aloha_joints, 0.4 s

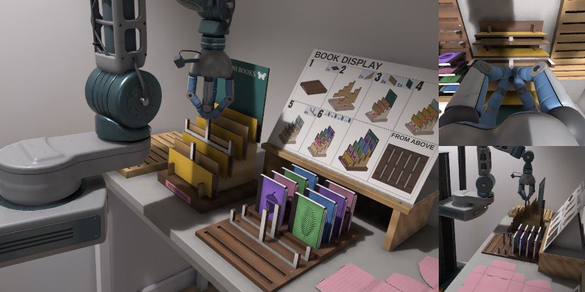R joints -8 -12 -11 125 0 65 -33, 475 113 223, 2 0 -100, 60 80 2, 6, tips 0 -13 156, 12 0 156, 0 12 157, -14 0 156. Torso joints 592. Base. Camera 2 -690 492, 50 79 -36, 86 -51 8
[-0.145, -0.201, -0.197, 2.188, 0.007, 1.129, -0.581, 0.04, 0.000, -0.013, 0.156, 0.012, 0.000, 0.156, 0.000, 0.012, 0.157, -0.014, 0.000, 0.156, 0.592, 0.000, 0.000, 0.000]

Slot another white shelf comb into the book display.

[-0.146, -0.203, -0.186, 2.216, 0.007, 1.089, -0.579, 0.00, 0.000, 0.008, 0.143, -0.021, 0.000, 0.131, -0.002, -0.022, 0.131, 0.021, 0.000, 0.130, 0.592, 0.000, 0.000, 0.000]
